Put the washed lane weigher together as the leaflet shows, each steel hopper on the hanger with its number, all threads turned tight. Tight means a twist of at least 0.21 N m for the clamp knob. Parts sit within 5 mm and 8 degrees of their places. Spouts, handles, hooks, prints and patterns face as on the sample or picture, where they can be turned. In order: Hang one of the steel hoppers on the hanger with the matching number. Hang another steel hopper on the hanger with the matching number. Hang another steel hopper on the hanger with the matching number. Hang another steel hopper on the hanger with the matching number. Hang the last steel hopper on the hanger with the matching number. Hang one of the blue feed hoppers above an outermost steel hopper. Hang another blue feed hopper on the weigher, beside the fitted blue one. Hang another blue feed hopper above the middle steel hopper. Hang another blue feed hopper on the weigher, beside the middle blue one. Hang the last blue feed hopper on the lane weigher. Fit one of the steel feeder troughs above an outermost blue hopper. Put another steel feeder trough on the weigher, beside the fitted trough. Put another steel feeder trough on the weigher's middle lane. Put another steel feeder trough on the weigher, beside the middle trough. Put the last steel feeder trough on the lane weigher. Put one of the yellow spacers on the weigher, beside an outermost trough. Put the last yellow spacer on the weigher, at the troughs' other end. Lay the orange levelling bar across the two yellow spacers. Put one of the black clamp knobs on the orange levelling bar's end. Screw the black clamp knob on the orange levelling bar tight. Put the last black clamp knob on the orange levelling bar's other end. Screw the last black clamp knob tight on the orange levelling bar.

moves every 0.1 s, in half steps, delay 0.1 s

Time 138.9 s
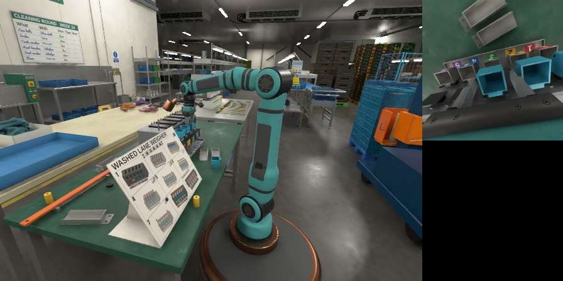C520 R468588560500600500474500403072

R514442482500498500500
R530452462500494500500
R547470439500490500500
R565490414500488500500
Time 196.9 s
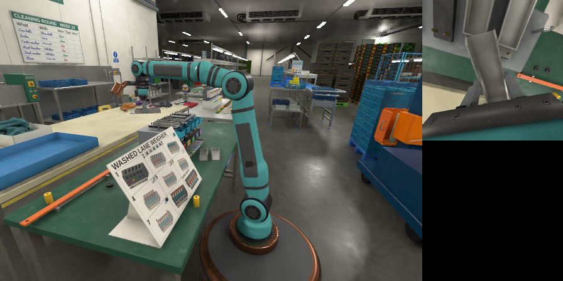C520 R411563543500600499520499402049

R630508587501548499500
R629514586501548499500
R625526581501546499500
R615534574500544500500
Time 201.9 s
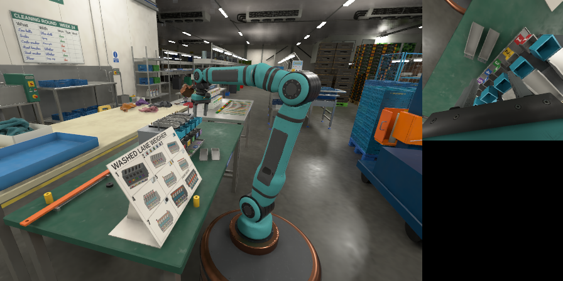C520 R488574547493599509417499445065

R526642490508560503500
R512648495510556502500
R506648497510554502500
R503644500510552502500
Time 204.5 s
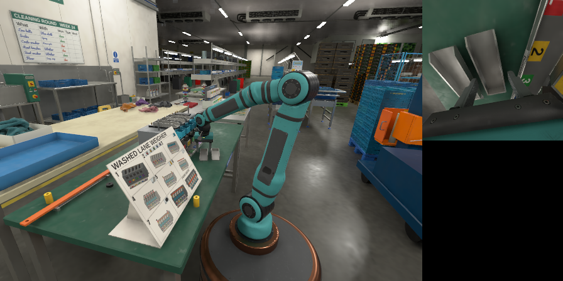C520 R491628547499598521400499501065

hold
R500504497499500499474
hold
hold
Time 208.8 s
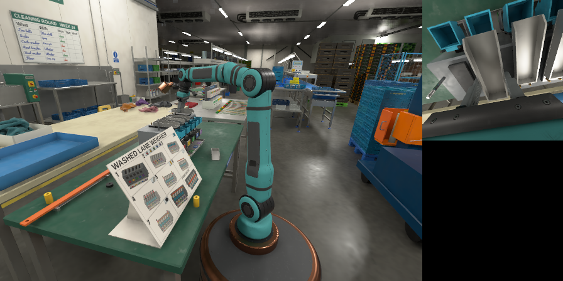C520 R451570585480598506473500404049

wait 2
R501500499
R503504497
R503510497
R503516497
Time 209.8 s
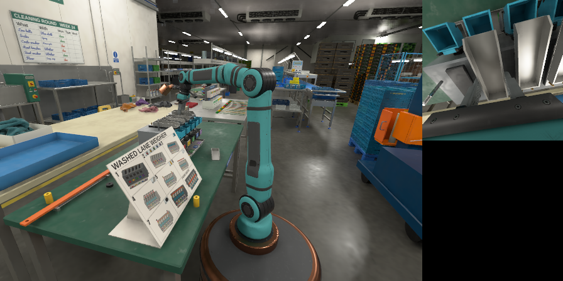C520 R451575585480598506473500404049

R504514499
R504510499
hold
hold
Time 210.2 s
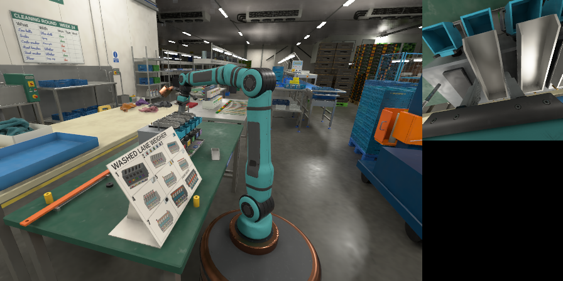C520 R451577585479598506473500404049

hold
hold
R501498499500500500523
hold
hold
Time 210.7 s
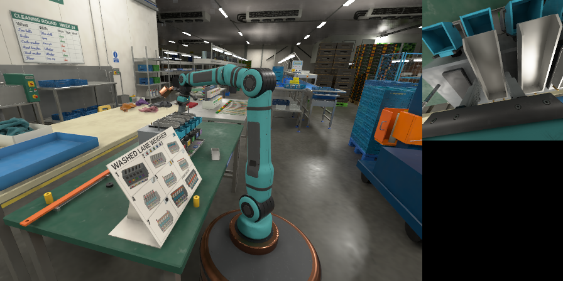C520 R451577585479598506473500404072

hold
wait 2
R506484497
R510470496
R522448491499504499500
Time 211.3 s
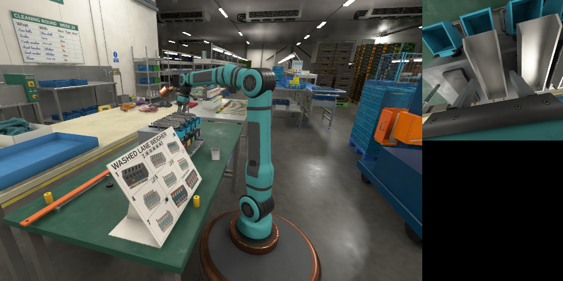C520 R451576585480598506473500404072

R535436482499510499500
R561438466499522496500
R587452448499534496500
R609468433497546494500
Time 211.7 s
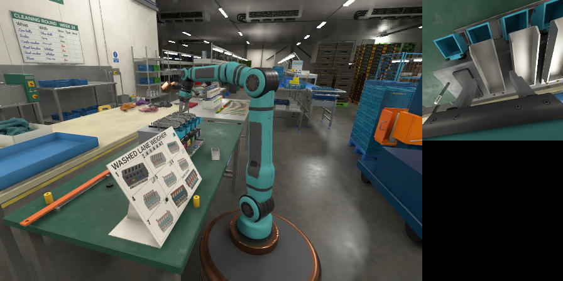C520 R458568582482598507465500406072

R621482425496554493500
R623506424495560491500
R620530424493562490500
R611560429492564491500
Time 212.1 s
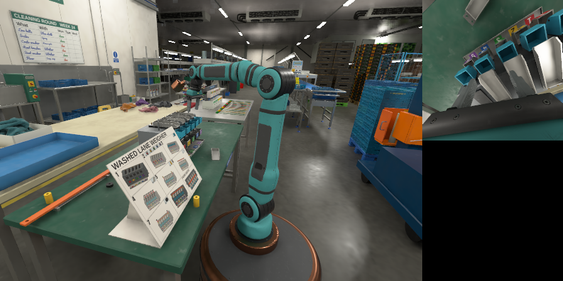C520 R476567571487599509439499421072

R601584435492562491500
R588602445493562493500
R578614449493558493500
R570620452492556494500
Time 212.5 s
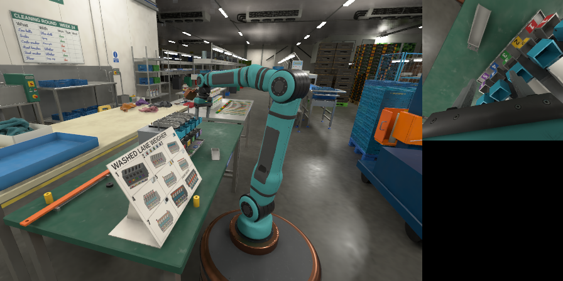C520 R491581562494600508417499445072

R569624454492556494500
R567624455492556497500
R564624455492556497500
R563620456492552497500
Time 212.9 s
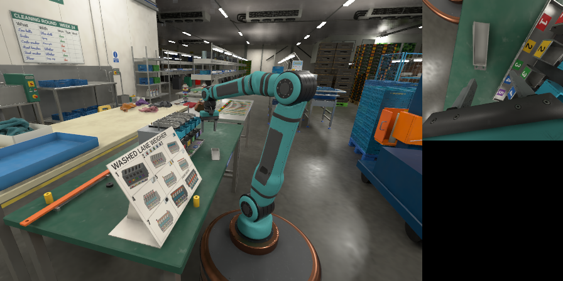C520 R501601555498600504404499472072

R557612459492548497500
R547590468494540497500
R534564475496530498500
R519536485
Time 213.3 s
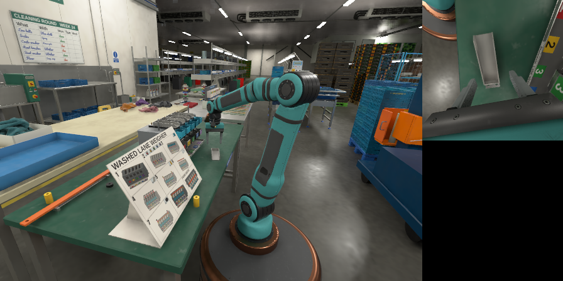C520 R508616550500600501400500495072

R510518491
hold
hold
R501498499
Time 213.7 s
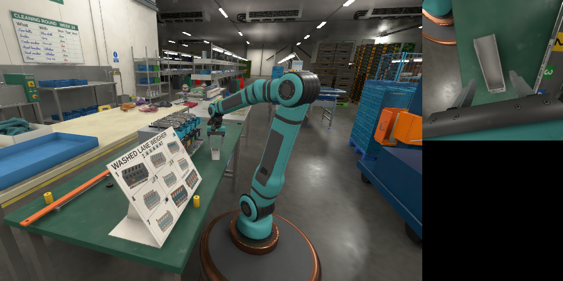C520 R510619549500600500400500498072

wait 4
R499498499
hold
hold
R500510500
R500524500
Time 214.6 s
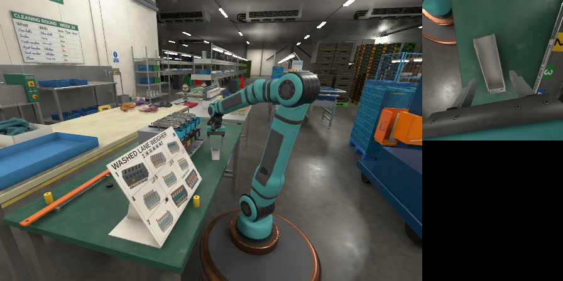C520 R509619549500600500400500498072

R501546501
R501562499
R501562499
R501552499
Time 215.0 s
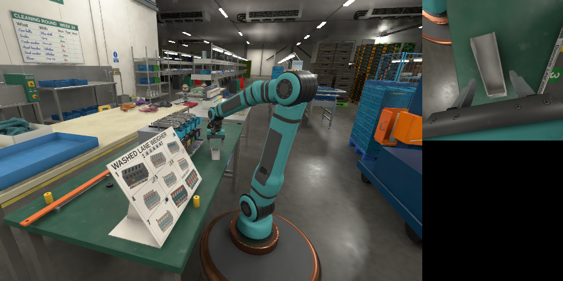C520 R510627549500600500400500498072

R501532499
R500516500
hold
R501500499500500500467
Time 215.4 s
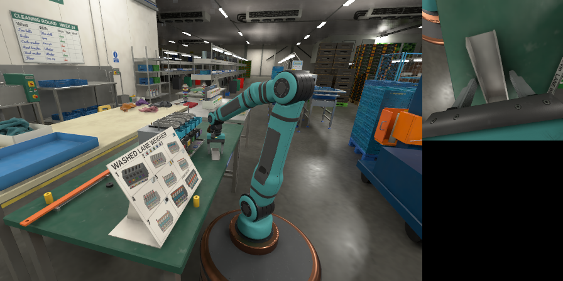C520 R510631549500600500400500498072

hold
hold
hold
hold
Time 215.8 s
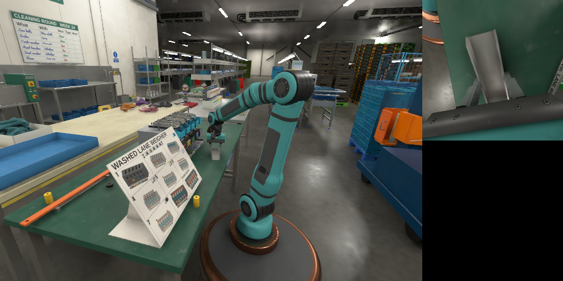C520 R510631549500600500400500498049

hold
R499482499
R497464500
R493428507501492501500
R485396513501482501500
R478368523500470500500
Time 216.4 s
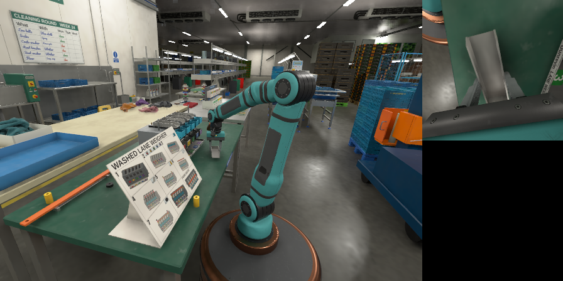C520 R509623550500600500400500495049

R472354528500462500500
R469348534500456500500
R466346537500454500500
R466346537500454500500
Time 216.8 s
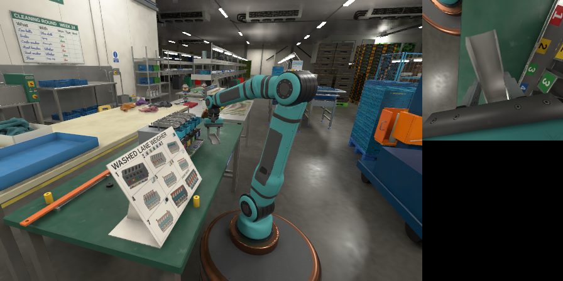C520 R504601555500600500403500474049

R464348538500454500500
R463348536500454500500
R460350539500454500500
R452356549500452500500
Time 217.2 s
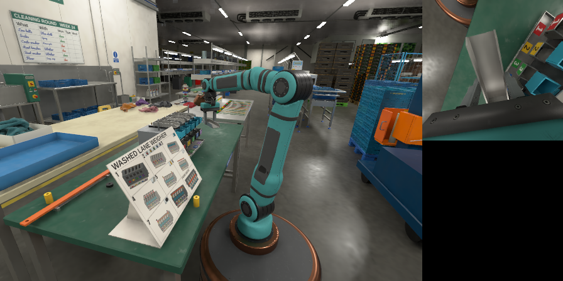C520 R498578561500600500413500451049

R443368560500450500500
R433392572500450500500
R425420579500452500500
R427452574500460500500
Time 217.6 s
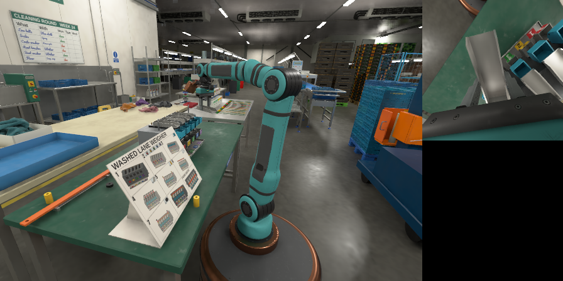C520 R489560571500600501428500430049

R433476569500466500500
R430496572500468500500
R422510581500464500500
R410528595500460500500
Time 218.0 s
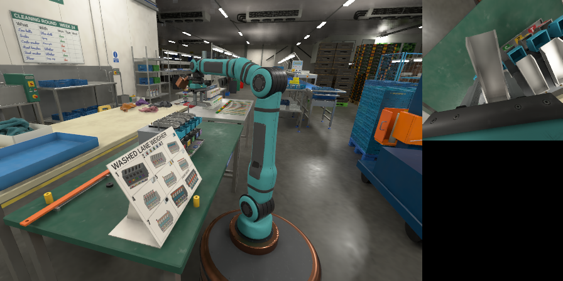C520 R478558582500600500442500418049

R403542602499456501500
R403554602499456501500
R409558593501458501500
R428550576501466501500
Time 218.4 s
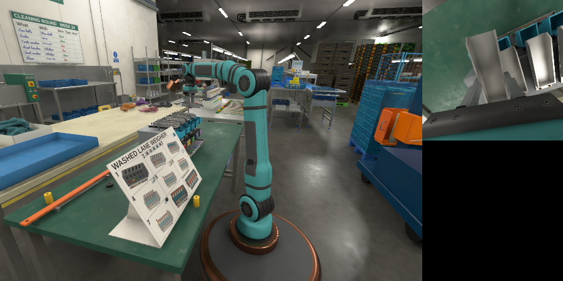C520 R463565598500600500463500407049

R449538554501474501500
R472520531
hold
hold
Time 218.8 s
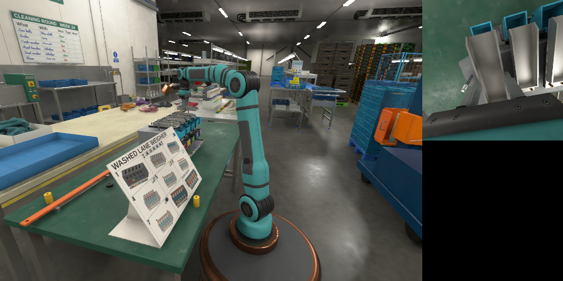C520 R456571605500600500473500404049

R500498500
hold
R501498499
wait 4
R504496499
hold
hold
R503500497
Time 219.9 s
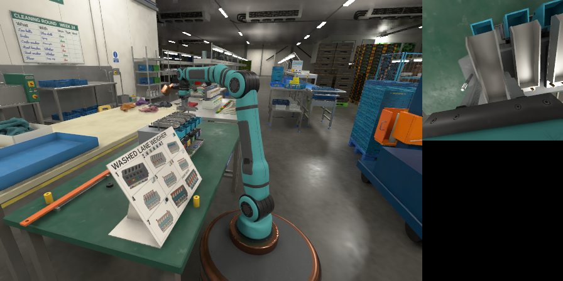C520 R456571605500600500474500404049

R503504497
R503510497
R503516497
R503520497
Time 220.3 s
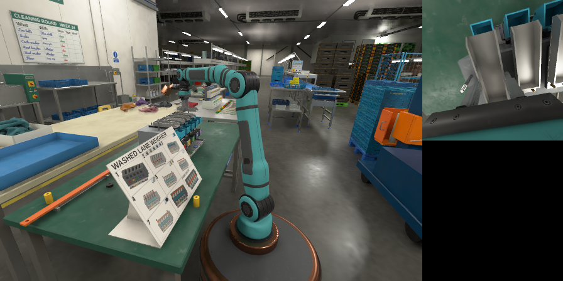C520 R456572605500600500474500404049

R503522497
R503520497
R501518499
R504514499
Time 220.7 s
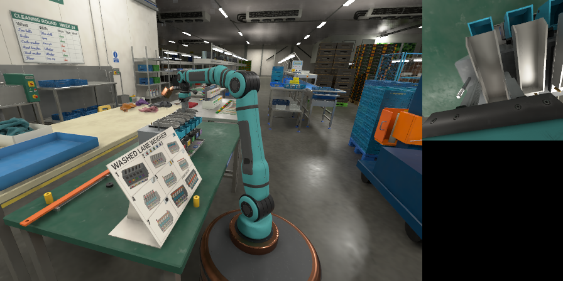C520 R456576605499600500474500404049

R503512500
hold
hold
R503498497
